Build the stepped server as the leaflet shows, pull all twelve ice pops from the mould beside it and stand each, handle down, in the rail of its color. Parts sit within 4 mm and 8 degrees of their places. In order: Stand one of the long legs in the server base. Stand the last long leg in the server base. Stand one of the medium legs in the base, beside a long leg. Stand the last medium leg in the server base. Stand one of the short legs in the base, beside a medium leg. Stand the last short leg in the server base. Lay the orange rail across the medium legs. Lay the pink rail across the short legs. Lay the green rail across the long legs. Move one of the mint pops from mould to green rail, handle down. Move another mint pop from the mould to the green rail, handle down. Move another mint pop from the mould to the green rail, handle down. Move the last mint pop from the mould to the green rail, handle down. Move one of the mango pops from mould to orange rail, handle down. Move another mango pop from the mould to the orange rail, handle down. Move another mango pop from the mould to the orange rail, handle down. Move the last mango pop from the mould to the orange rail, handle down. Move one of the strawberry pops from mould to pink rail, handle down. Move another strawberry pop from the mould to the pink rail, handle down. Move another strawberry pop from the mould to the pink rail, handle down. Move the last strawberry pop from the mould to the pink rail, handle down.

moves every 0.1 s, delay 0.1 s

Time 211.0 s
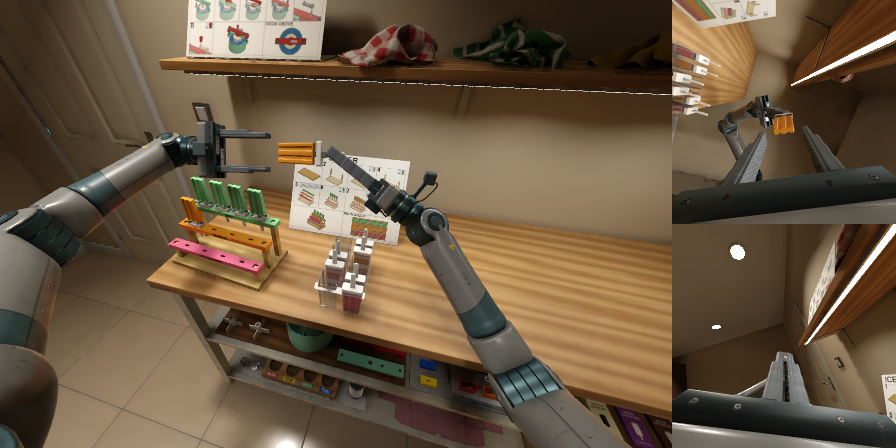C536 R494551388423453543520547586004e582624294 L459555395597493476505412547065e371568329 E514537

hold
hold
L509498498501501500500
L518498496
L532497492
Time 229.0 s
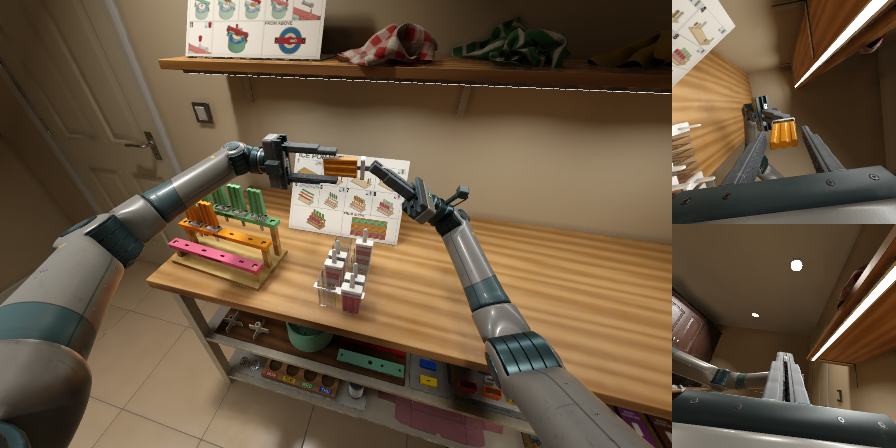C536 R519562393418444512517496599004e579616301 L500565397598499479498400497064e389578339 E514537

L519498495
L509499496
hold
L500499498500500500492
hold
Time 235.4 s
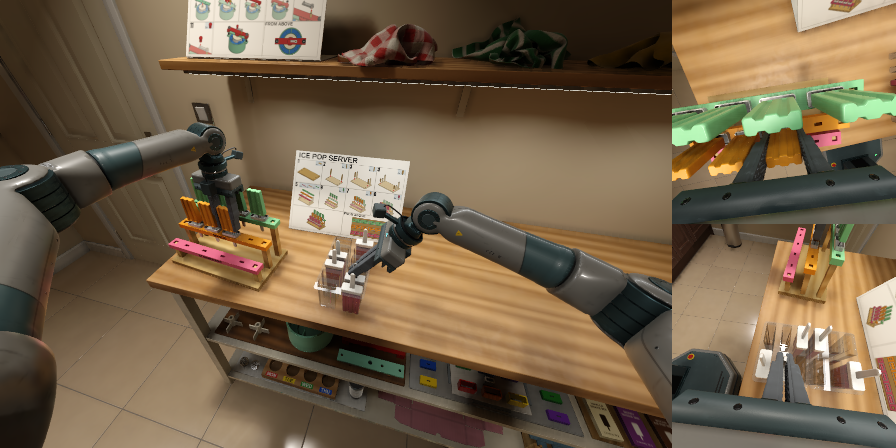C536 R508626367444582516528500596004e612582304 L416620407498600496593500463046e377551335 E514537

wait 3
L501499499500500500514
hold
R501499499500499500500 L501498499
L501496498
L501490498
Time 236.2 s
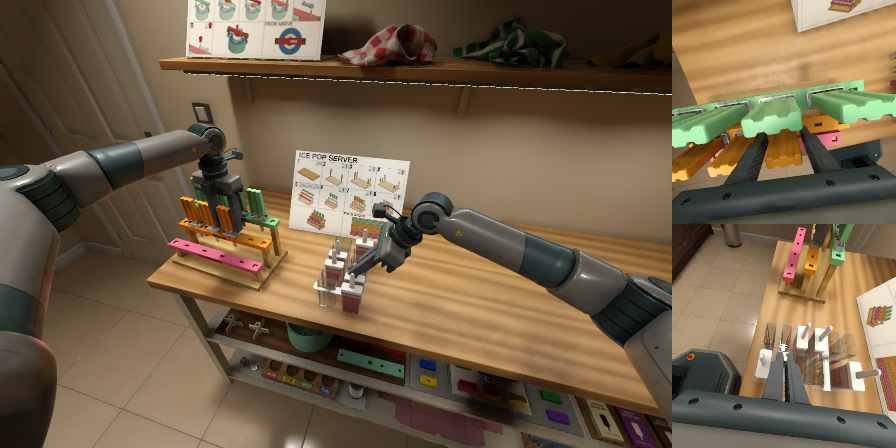C536 R508626367445582516527500596004e612582304 L416620407498600496593500463060e377551335 E514537

L501482499e504491502
L501466500e507484505
L502451501e509478505
L503444501
L505448500499499500500
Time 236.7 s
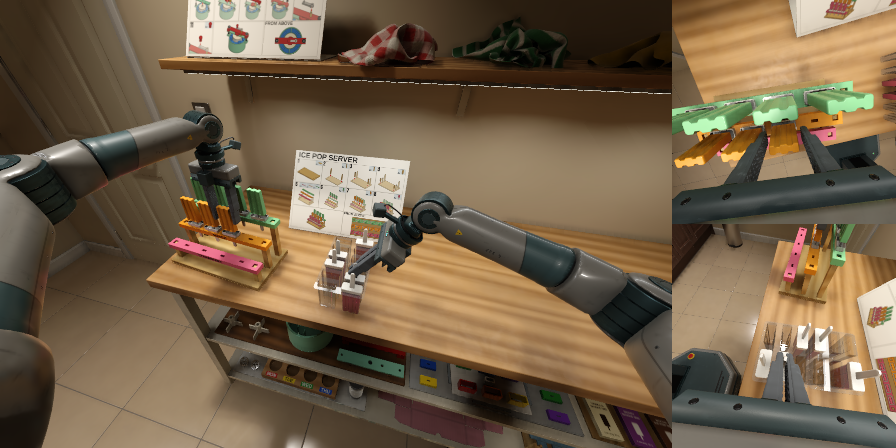C536 R508626367444582515527500596004e612582304 L416610408498600496593500463060e377546335 E514537

L516462496497497500500
L530477491496495500500
L550492485494492501500
L564502480492490501460
L573509476490488501460
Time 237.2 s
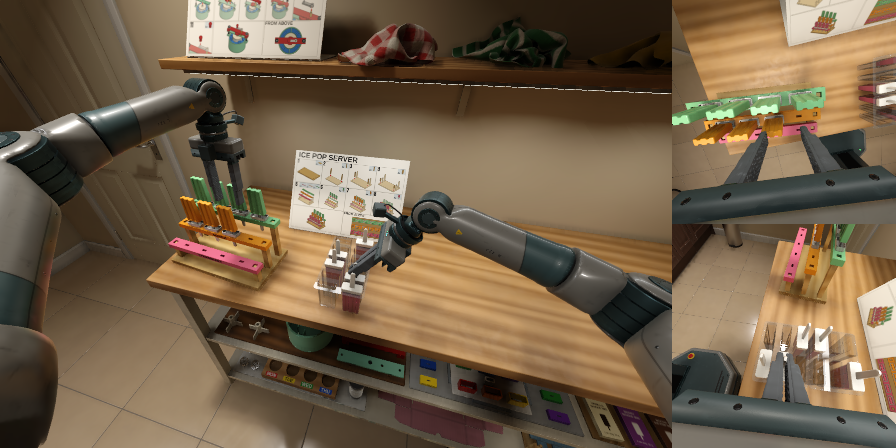C536 R508626367444582515527500596004e612582304 L425596406499600492595499468060e383540338 E514537

L576512475490487501460
L578513474490487501473e547505523
L578513474490487501500e550505522
L578513475490487501500
L578512475490487501500
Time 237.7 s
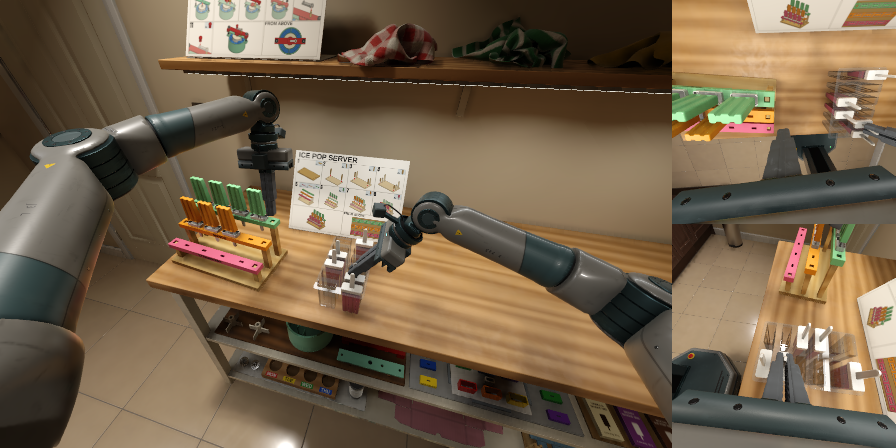C536 R508626367444582515527500596004e612582304 L456601396499597477599498487000e401541347 E514537

L578512475490487501500
L577512475490487500500
L574514475491488500500
L567517476492489500500
L550521477494492500500
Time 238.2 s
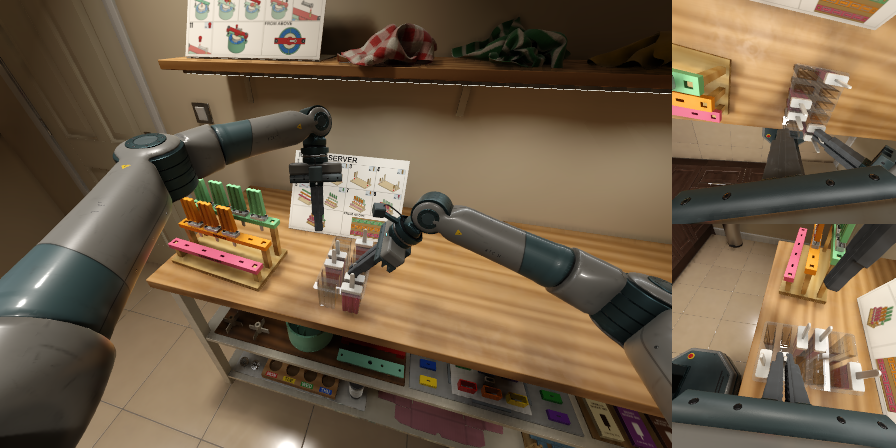C536 R508626367444582515527500596004e611582304 L489607385503593463600499506000e423546353 E514537

L532526479496494500500
L515535479
L507542478
L503538480
L502529485
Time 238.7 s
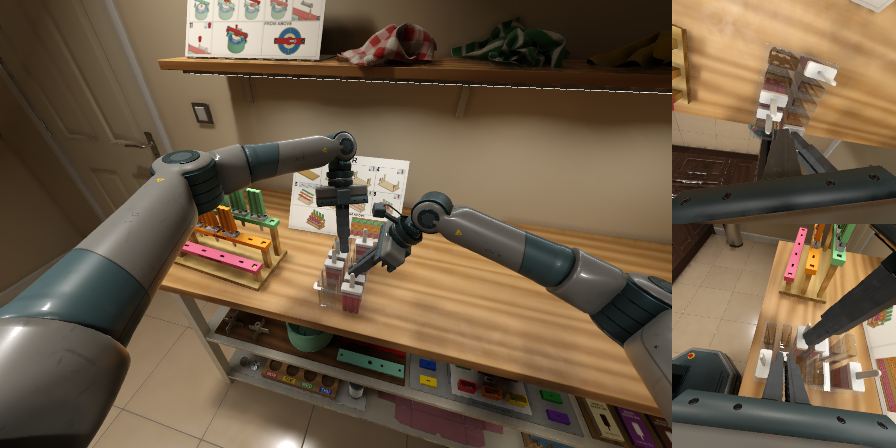C536 R508626367444582515527500596004e611582304 L503619376506590458599500514000e430554355 E514537

L501520491
L500517494
L499514496
R500498498 L499513497
R500495499 L499513497
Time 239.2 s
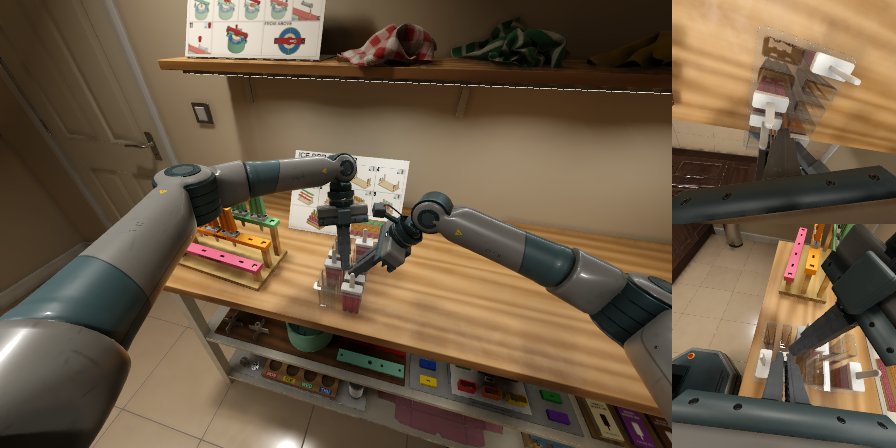C536 R508626367444582515527500596004e611582304 L504629372506591458599500514000e428560354 E514537

R500491499
R500487499
R500483499
hold
R499488499500500500500
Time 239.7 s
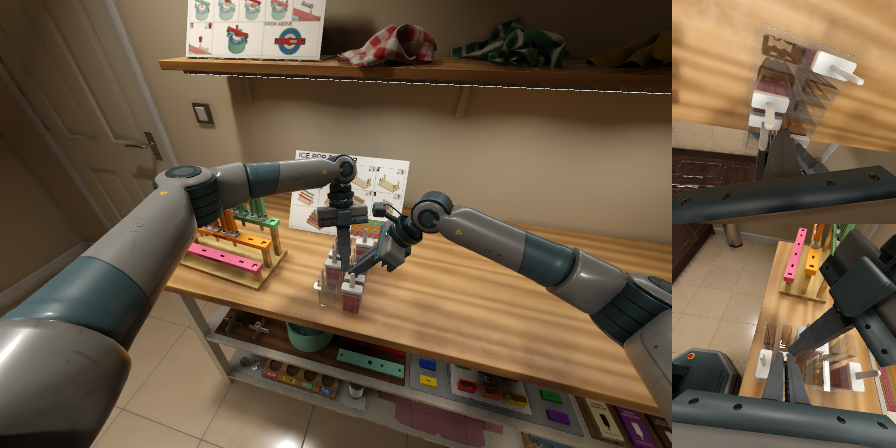C536 R508625367445582515527500596005e611581305 L504630372507590457599499515000e428560355 E514537

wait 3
L498513498
R500488499 L498515498
R500487499
R500485499 L497516498
hold
R500484499
hold
hold
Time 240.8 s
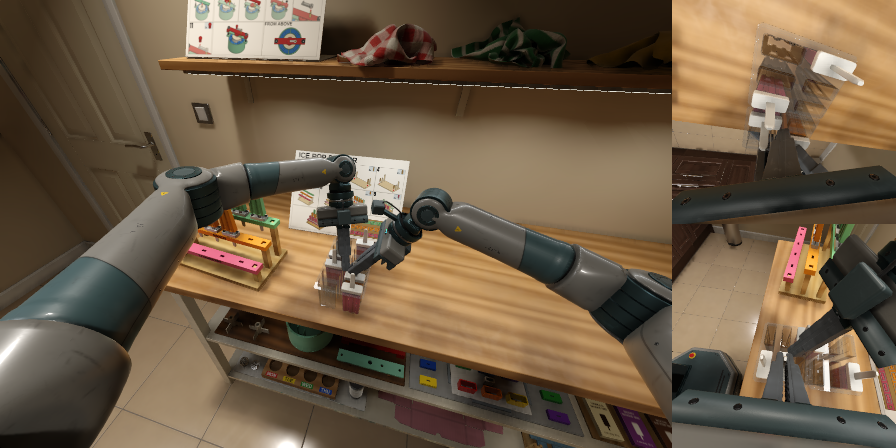C536 R508624367445582515527500596004e611580305 L504629372507590456599499514000e428561354 E514537

L497518498
L497520497
R500483499
R500481499
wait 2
L497522497
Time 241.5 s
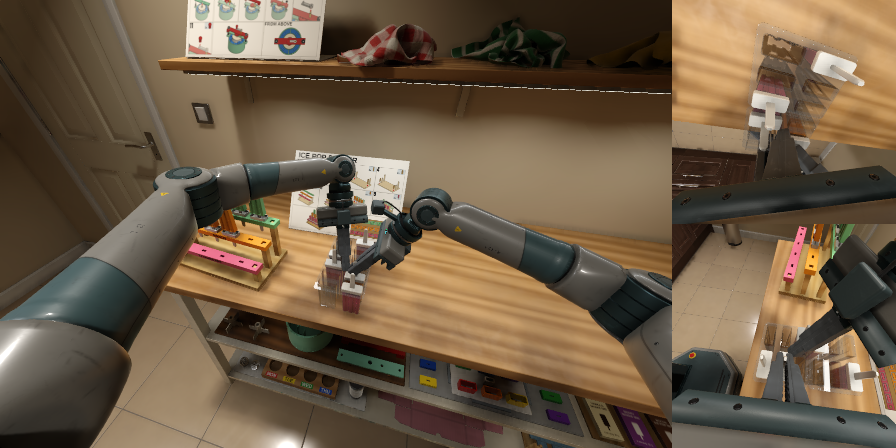C536 R508624367446583515527500596004e611580305 L504629372508589456599498514000e428561354 E514537

R500480499 L497523497
R500479499
R500477499
hold
hold
hold
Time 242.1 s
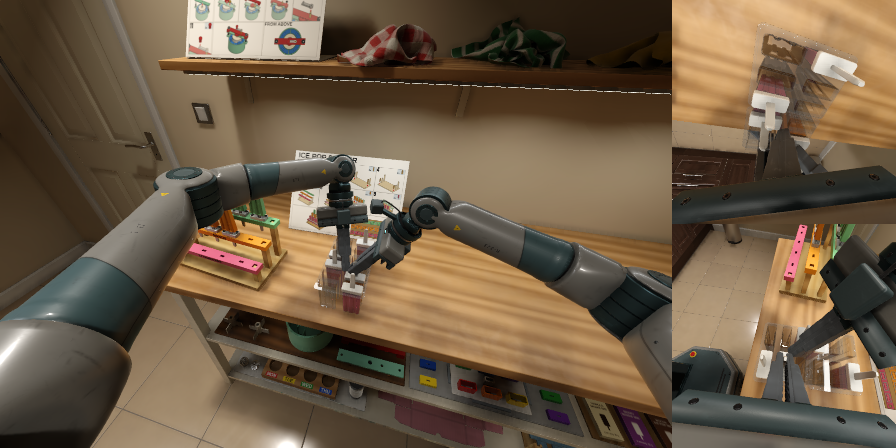C536 R508624367447583515527500596004e611580305 L504629372508589455599498514000e428561355 E514537

L496524498
R500477500 L496525498
R500476500
R500474500
hold
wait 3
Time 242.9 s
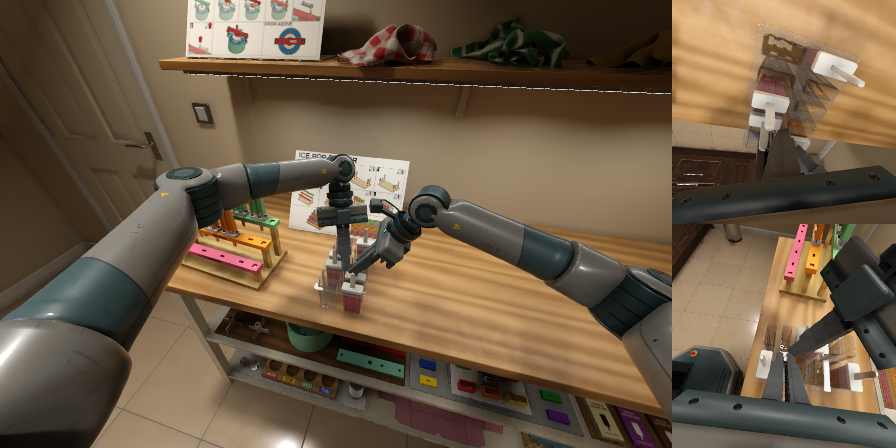C536 R508624366447584515527500596004e610579306 L504629372508589455599498514000e429561355 E514537

hold
hold
R499473500
R499471500
hold
R500471500
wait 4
R500471500
R500469500
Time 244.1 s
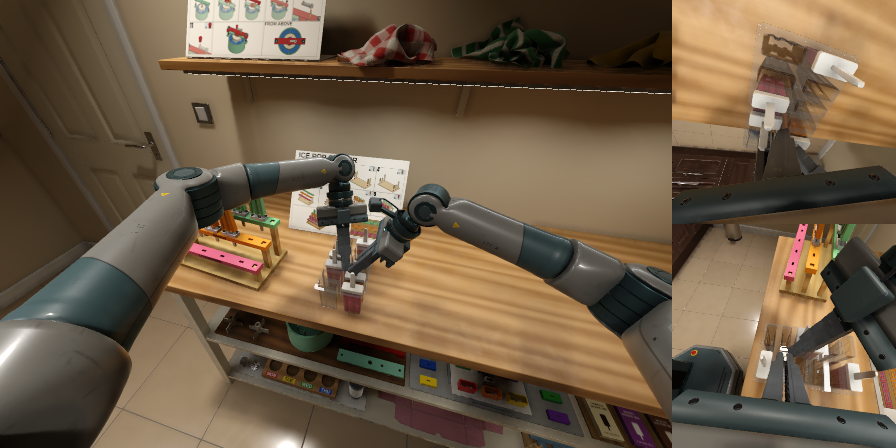C536 R508623366448584514527500596004e610578306 L504629372508589454599498514000e429561354 E514537

hold
R500470500 L496527498
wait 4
R500474500
R500478500 L496523499
R500482500 L497519499
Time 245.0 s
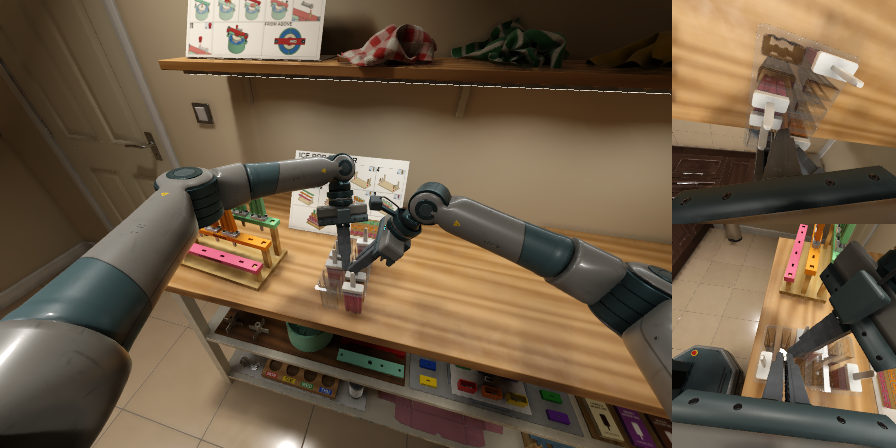C536 R508622366448584514527500596004e610578306 L505629372508588454599498514000e429561355 E514537

R500487500 L497513499
R499492501 L498508499
R499496501 L499502499
R499500500 L500498499
L501497501
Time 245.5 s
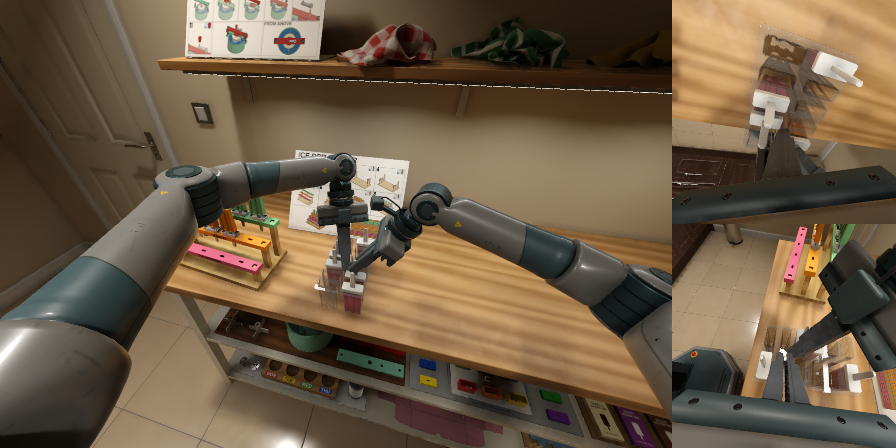C536 R507622366446583514527501596004e610579305 L504628372507589456599499514000e428560354 E514537

L502498503
L502499505
R500502498 L501499506
L500499505
hold
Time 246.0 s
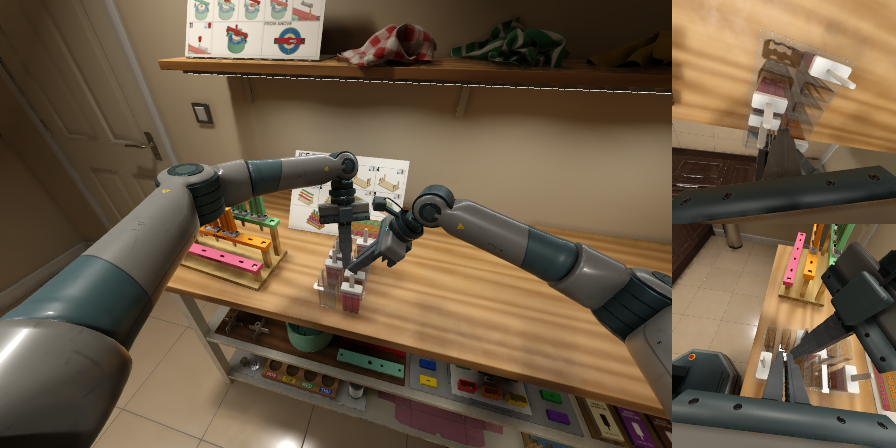C536 R507622367444581516527500596004e611580305 L505628374506590458599500514000e430559355 E514537

hold
hold
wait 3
L499500499
hold
hold
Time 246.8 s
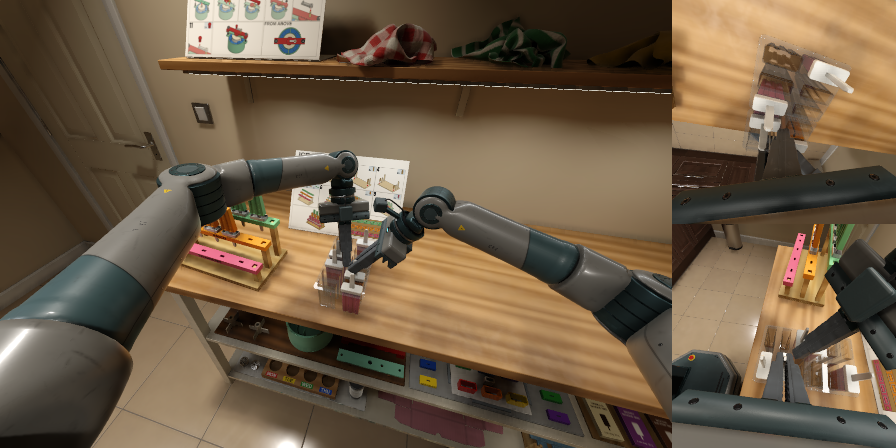C536 R507622367444581516527500596004e612580304 L505628375506591458599500514000e430559355 E514537

L499498499
hold
L499497498
L500497498
hold
R500498499 L500496499
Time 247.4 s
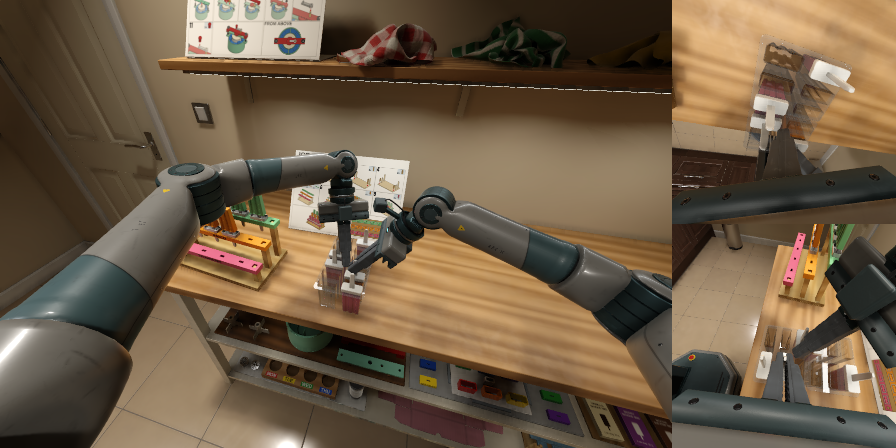C536 R507623367444581516527500596004e612580304 L504628374506590458599500514000e430559355 E514537

R500491499 L499492502
R500480499 L499484506
R500460499 L498467514
R500443498 L497451520501500499500
R500437498 L495443524501500492500
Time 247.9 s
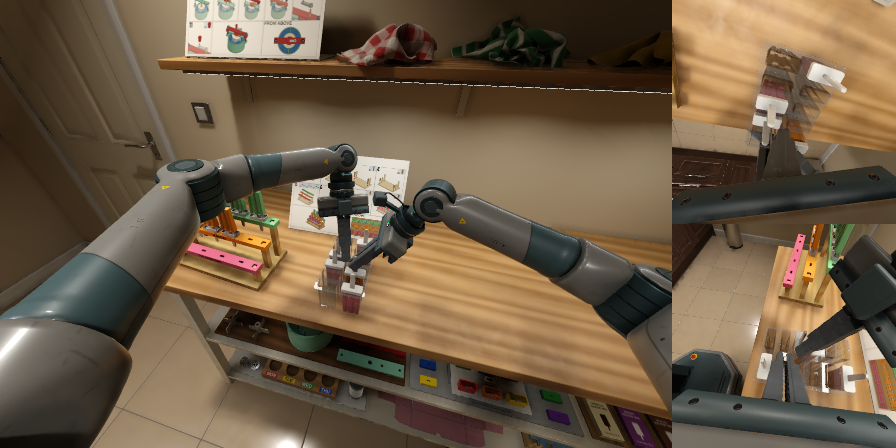C536 R508617366445582515527500596004e611577305 L504623376506590458599500514000e431556354 E514537

R500441498 L494445524502500483500
R500449500500500502500 L491450524502500472500e464493495
R501456503501500505500 L490454523503500464540
R504462508504501514500 L490455522504500459540
R508466513506501524500 L491455521504500458540
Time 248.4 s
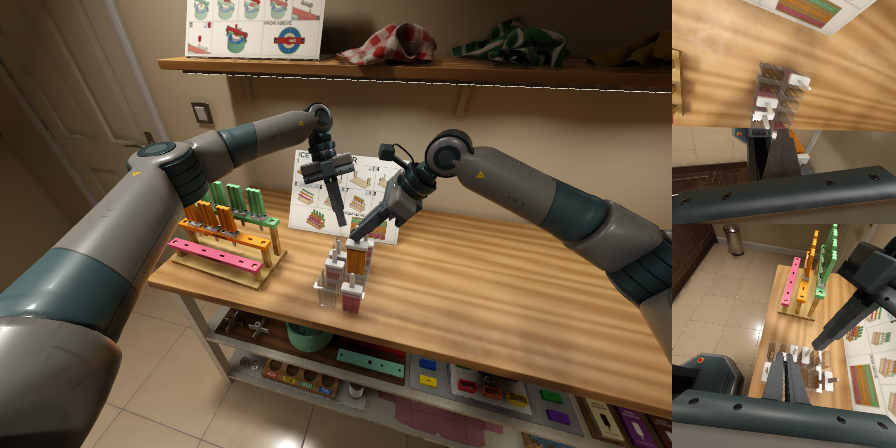C536 R508593367443581516527500596004e611564308 L502600387531586460595473514009e421549353 E514537

R513468518508502533500 L491454520504500457525
R517468523510502539500 L491452520503500457500
R519468525511502542500 L489452520503500457500
R520468525511502543500 L487451520503500457500
R522467525511503543500 L486451519503500457500
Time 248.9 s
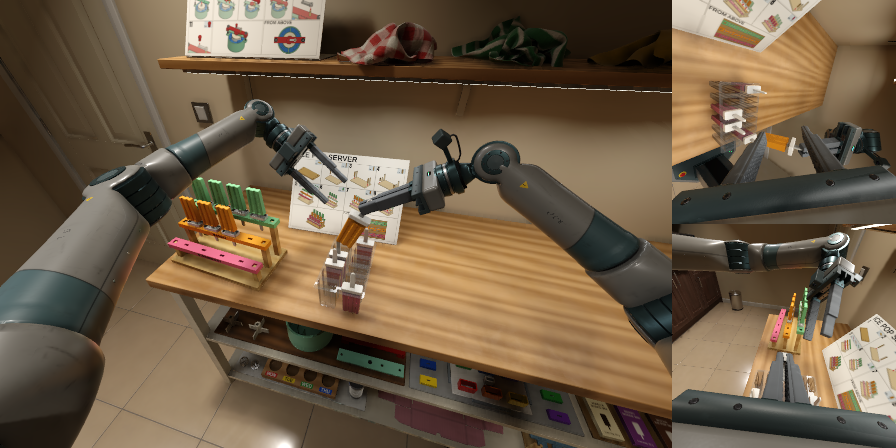C536 R512579375414546524528502596004e620581298 L497580397576553463561421511064e403560349 E514537

R523466524511503543500 L486452518503500458500
R524466524511503543500 L491459514503500464500
R526466523511503543500 L497467509502500471500
R527468522510503542500 L507480501501500482500
R526471519510503538500 L513489496
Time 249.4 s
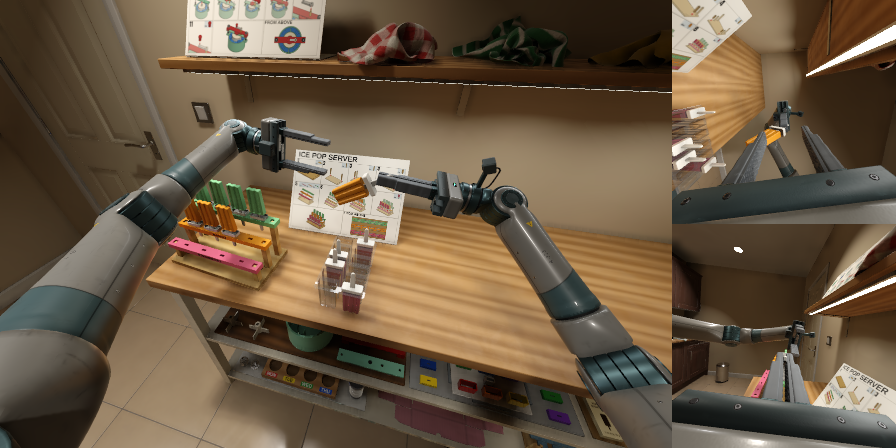C536 R523565385406484530529504595004e608611291 L492562405593506465509401507064e404571348 E514537

R520478514508502530500 L512495494500500497500
R514484509505502521500
R507491504503501512500
hold
hold
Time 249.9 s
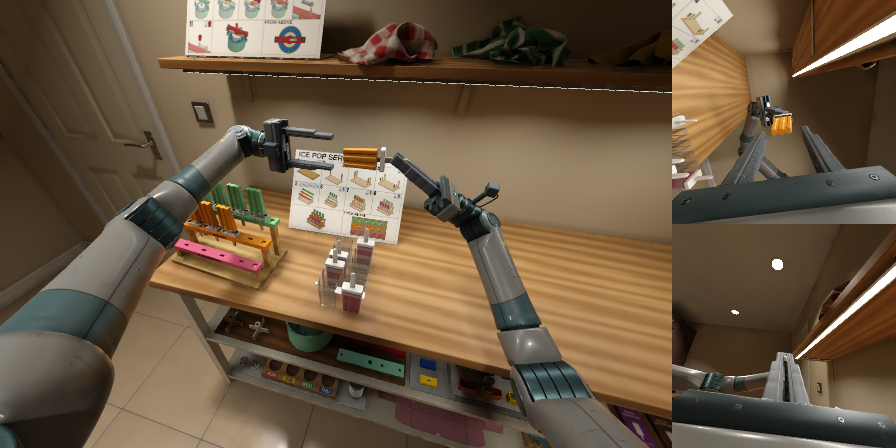C536 R531556392422445529530507595004e588623292 L496559404594498465501400507064e406574347 E514537

R501499498500500501500
hold
hold
hold
R500498498 L501499497
L502499497
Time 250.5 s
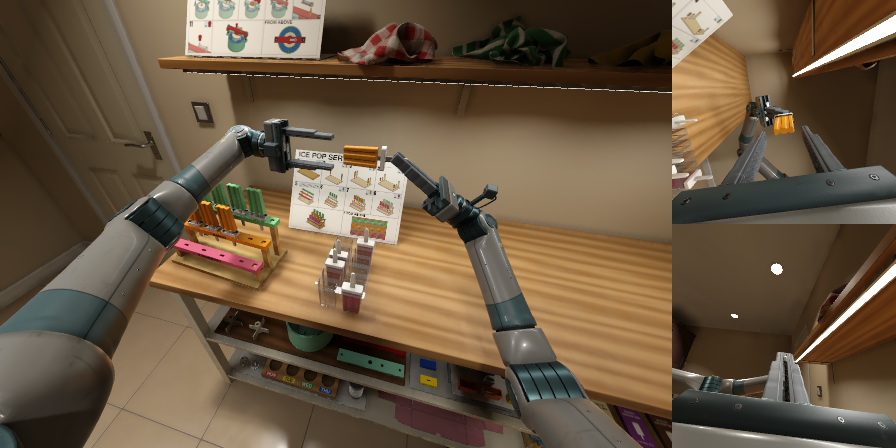C536 R531556392423443529530507595004e587623292 L496559404594498465501400507064e406574348 E514537

hold
hold
R501498498
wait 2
L508498495
L517497492
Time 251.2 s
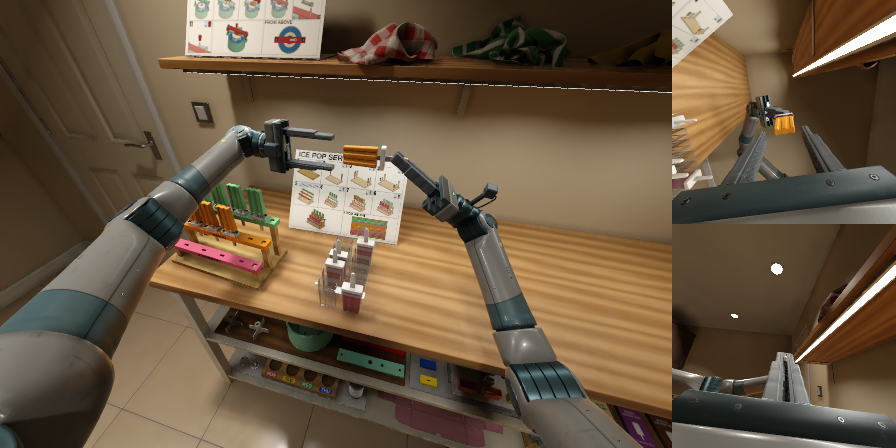C536 R531556392423443529530507595004e587623292 L496559404594498465501400507064e406574347 E514537

L530497488
L540497485
L546498482
L545498482
L538498484
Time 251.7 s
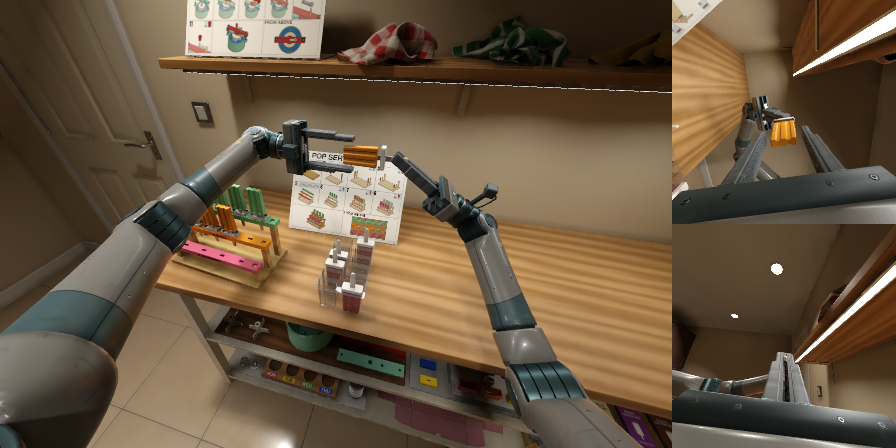C536 R531556392423443529530507595004e587623292 L510559399594498465501400507064e408576348 E514537

L530498488
L518499492
hold
hold
L500499498501500500492
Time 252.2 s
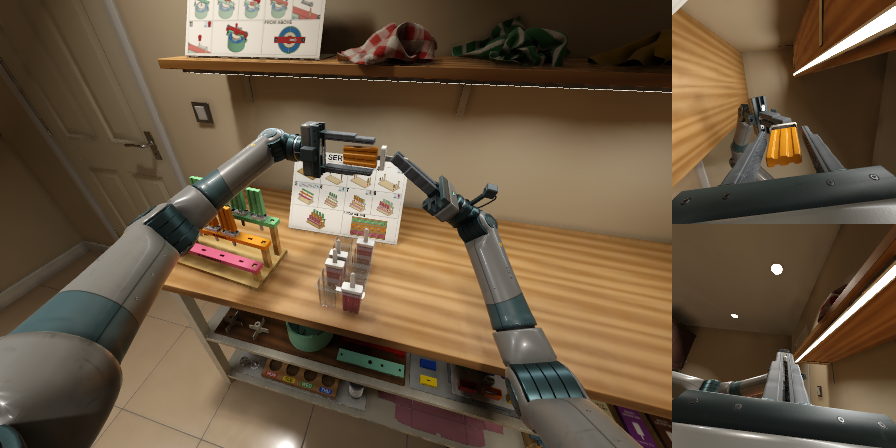C536 R531556392423443529530507595004e587623292 L520558395594498465501400507064e412578348 E514537

hold
hold
hold
L501498499500500500486
hold
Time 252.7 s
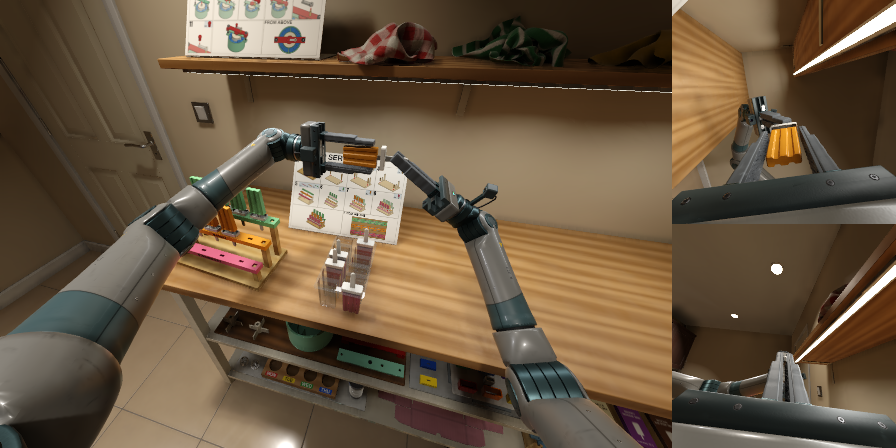C536 R531556392423443529530507595004e587623292 L520558395594498465501400506046e412578348 E514537

L501499498
hold
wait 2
R499499498500500500521
L500499499
R498499499 L499499499
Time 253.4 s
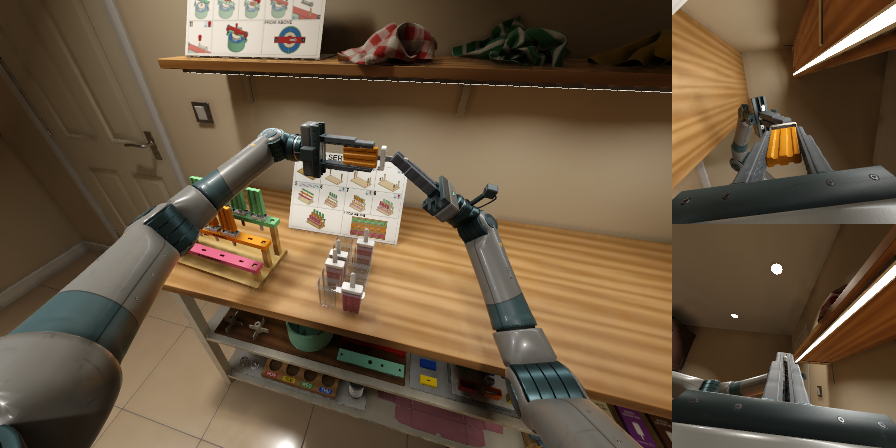C536 R531556392423443529530507595019e587623292 L520558395594498465501400506046e412578349 E514537

R500499499 L498498499
R507498497 L492498500
R515499494 L485500502500499501500
R520501491500500498500 L471505504502500506500
R516505491499500495500 L459512504504501513500
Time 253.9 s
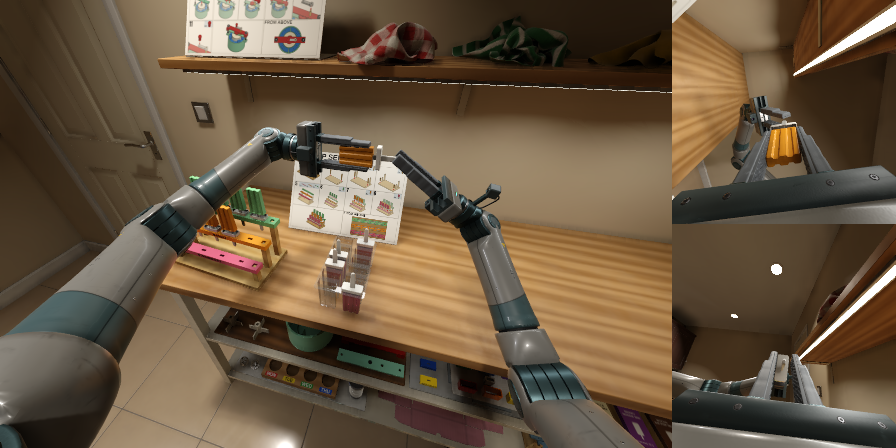C536 R533556391423443529530507595025e588623292 L516559396594499465501400506046e410578348 E514537

R502512493497499487500 L445522503509502523500
R486522496495499479500 L436532500512502532500
R472532498493498470500 L429538499515503538500
R464539498491498465500 L426540499515503541500e476451495
R462543498490498462500 L425539500515503542500e480455494
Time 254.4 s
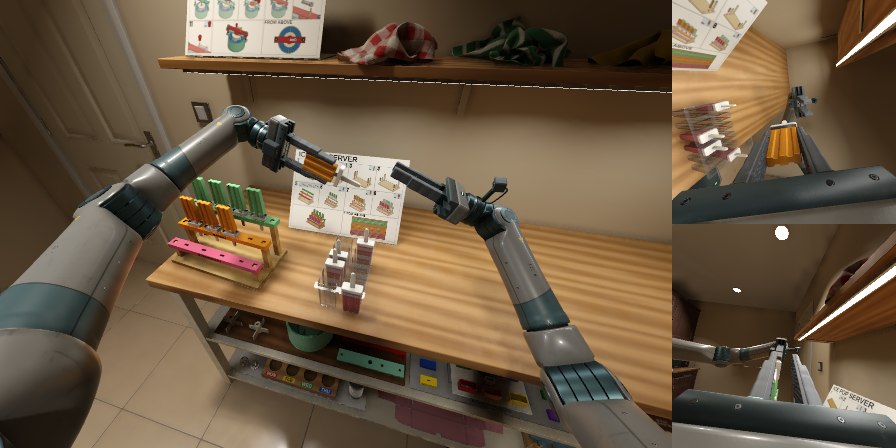C536 R530564390410468530530505595025e600619290 L491571398585540466539408491046e399566346 E514537

R462545498490499461500 L424538500515503542500
R463546498490499460500 L423537501516503542500
R464546498490499460500 L422536501516503542500
R465544498489498460500 L421534502515503542500
R467544497489498460500 L423533502515503541500
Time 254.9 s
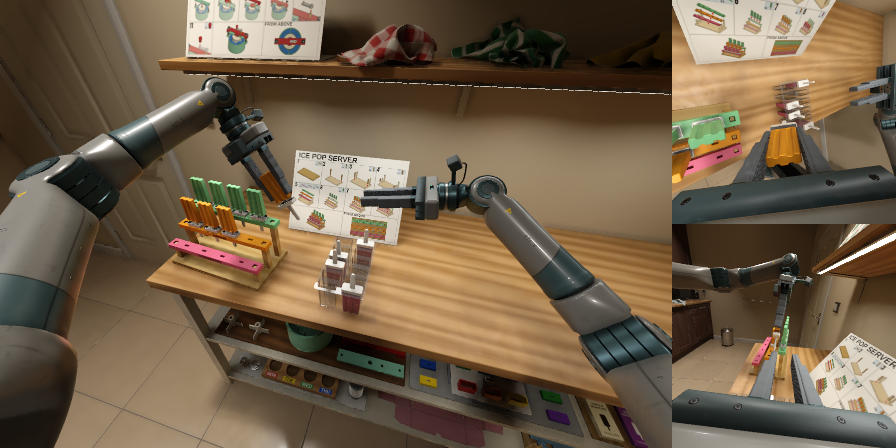C536 R513585390408526529530502595025e612598297 L458589399544587479583452472046e388551342 E514537

R468543497490499461500 L430532502513503537500
R471543497490499461500 L442531502511503531500
R474541496491499465500 L463528500507502520500
R480538497493499470500 L482523500504501510500
R488532497496500481500 L495515499
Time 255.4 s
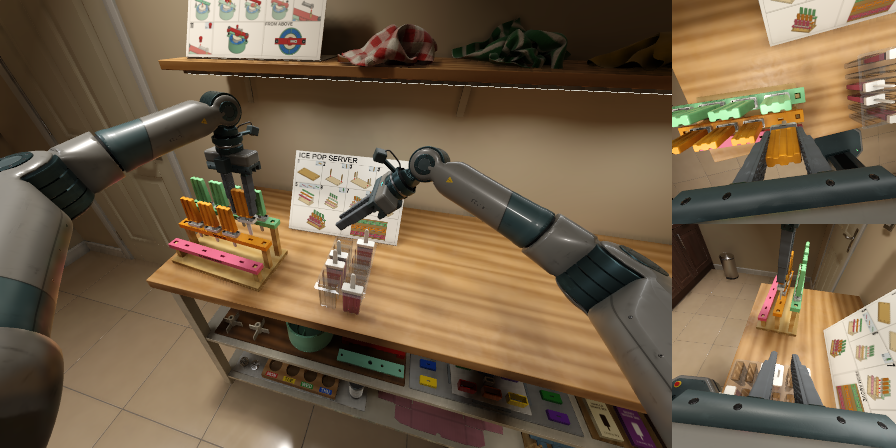C536 R500604389435574519529501596025e600573312 L433602401499600494593498464046e382547338 E514537

R495524498498500490500
R500514498
hold
hold
hold
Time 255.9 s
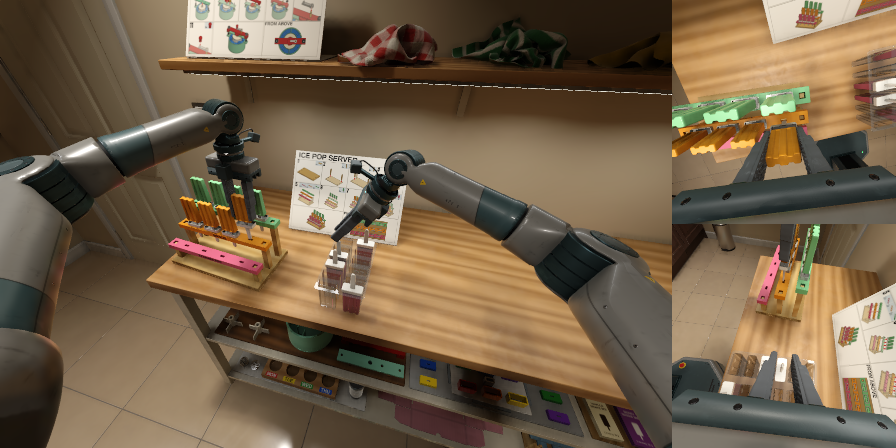C536 R497612389446582516529500596025e592570316 L432605401498600495593500464046e381549337 E514537

hold
hold
R501505498 L501501498
R502512498501499501500 L501504498
R501524498 L501507499
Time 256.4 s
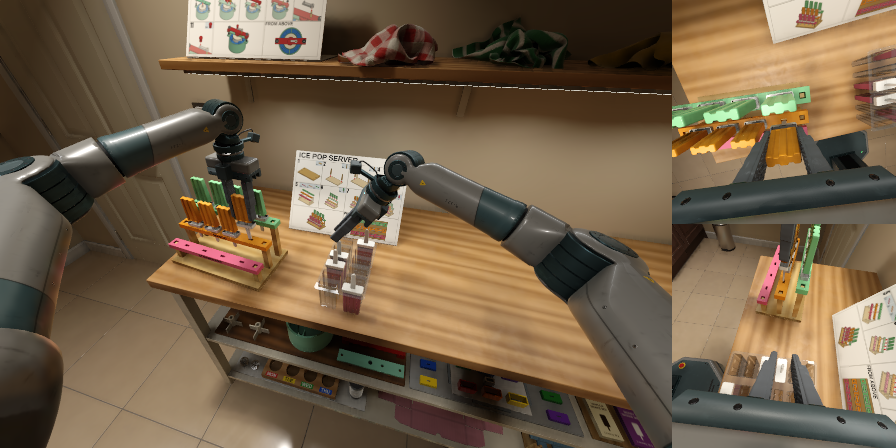C536 R497613389445582516529500596025e592570316 L432606401498600495593500464046e381549337 E514537

R501532499 L501507499
R501532499
R500525500
R500514499
hold
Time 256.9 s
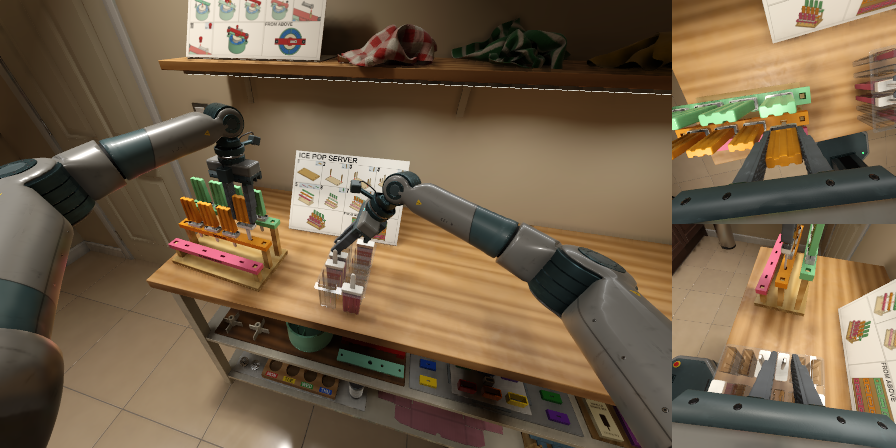C536 R497625389445582516528500596025e592577315 L432607401498600495593500464046e381550338 E514537

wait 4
R501499499
hold
hold
R501499499 L500499499
L500497499
L500494498
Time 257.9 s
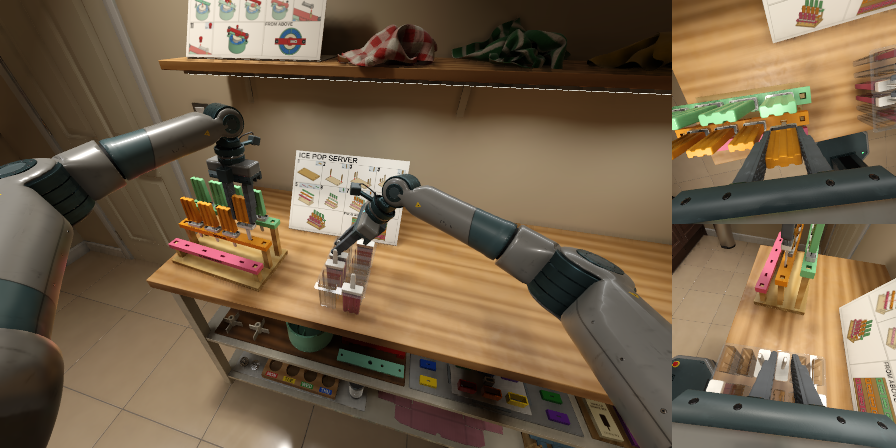C536 R497626389445582516528500596025e592578315 L432607401498600495593500464046e381550338 E514537

L501492498501500501500
L501492498
hold
hold
hold
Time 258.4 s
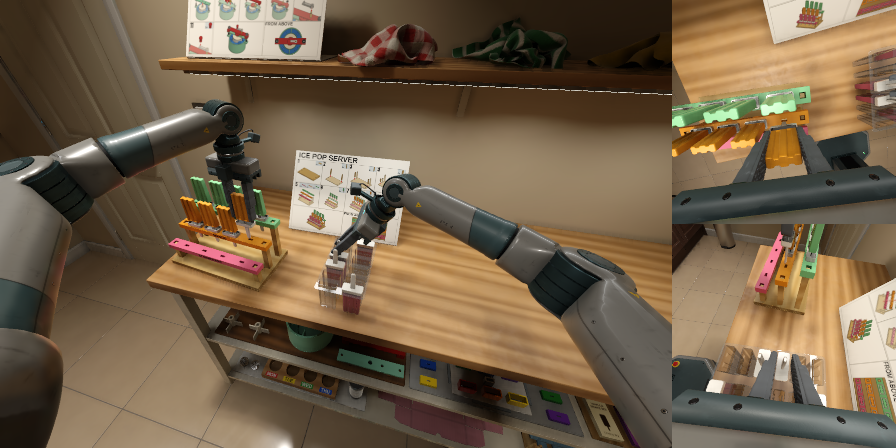C536 R497626389445582516528500596025e592578315 L432606401498600495593501464046e381549337 E514537

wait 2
L502501499501501499500
L502504499
R501499499 L502507499501501499500
L501508499
hold
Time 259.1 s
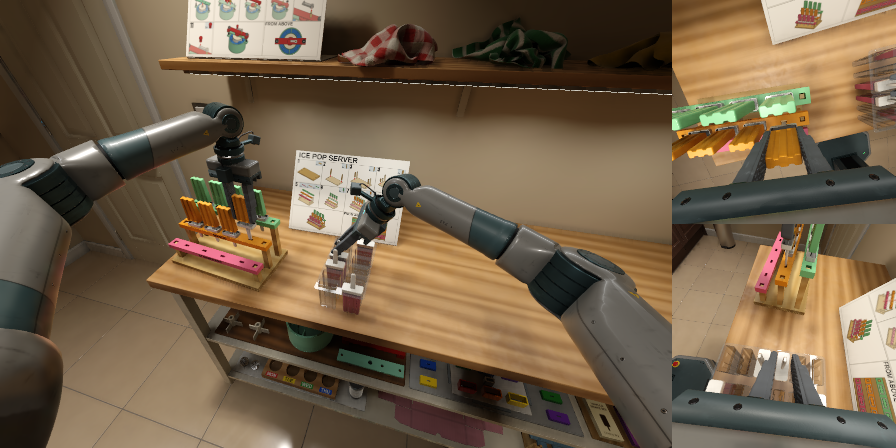C536 R498626389445582516528500596025e592578315 L432607401499600496593500463046e380550337 E514537

hold
hold
hold
R501499498500500500474 L501505498
L501513499
L501523499
